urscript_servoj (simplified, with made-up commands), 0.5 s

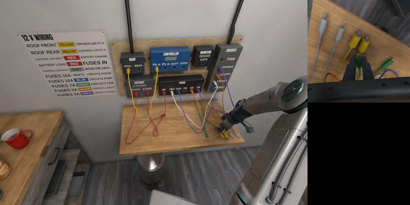R joints 27 41 16 104 2 31 110, 584 -92 899, 14 17 -98, -80 60 -1, 13. Torso joints 560. Base. Head 15 43. Camera 4 170 1577, 71 18 -68, 25 -97 0
servoj([0.4675, 0.7191, 0.2812, 1.8111, 0.0303, 0.5418, 1.9205])
rq_move(224)
set_torso([0.560])
set_base([0.000, 0.000, 0.0000])
set_head([0.2536, 0.7506])

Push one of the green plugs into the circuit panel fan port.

servoj([0.4871, 0.8892, 0.3899, 1.4707, -0.2833, 0.8765, 1.2556])
rq_move(227)
set_base([0.000, 0.000, 0.0001])
